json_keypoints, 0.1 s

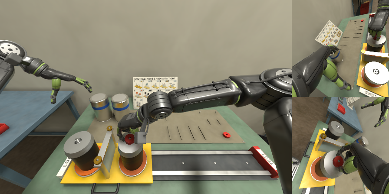R 351 71 249, 0 2 -100, 33 94 2, 16, tips 1 25 124, 28 67 125, 7 45 70, -10 42 62, -21 41 55. L 480 333 370, -19 -15 -97, -64 77 1, 96, tips 15 24 116, 21 -118 116, 4 -119 118, -13 -119 114, -28 -116 94. Base. Head 0 34. Camera 112 3 622, 82 0 -57, 0 -100 0
{"right": {"points": [351.6, 68.6, 368.9, 345.1, 53.7, 248.7, 357.3, 88.1, 249.3], "thumb": [1.3, 24.7, 124.5], "index": [28.3, 67.4, 125.3], "middle": [6.5, 44.8, 69.7], "ring": [-10.0, 41.6, 61.6], "little": [-21.2, 40.8, 55.4]}, "left": {"points": [503.1, 351.0, 486.0, 443.3, 377.7, 370.0, 517.5, 288.6, 369.2], "thumb": [14.8, 24.2, 116.0], "index": [21.3, -118.2, 116.4], "middle": [3.7, -118.8, 117.7], "ring": [-12.7, -118.9, 114.4], "little": [-28.2, -115.7, 93.6]}, "base": [0.0, 0.0, 0.000], "head": [0.001, 0.600]}

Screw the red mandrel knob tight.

{"right": {"points": [351.1, 68.5, 368.9, 346.5, 58.5, 248.7, 355.0, 82.6, 249.1], "thumb": [16.2, 37.7, 120.5], "index": [18.3, 55.4, 120.3], "middle": [6.5, 44.8, 68.9], "ring": [-10.1, 41.6, 60.8], "little": [-21.2, 40.8, 55.0]}, "left": {"points": [502.7, 350.9, 486.3, 442.9, 377.5, 370.2, 517.1, 288.4, 369.4], "thumb": [14.4, 23.6, 116.1], "middle": [4.1, -119.6, 117.1], "little": [-28.1, -115.8, 93.7]}, "base": [0.0, 0.2, 0.000], "head": [0.003, 0.600]}
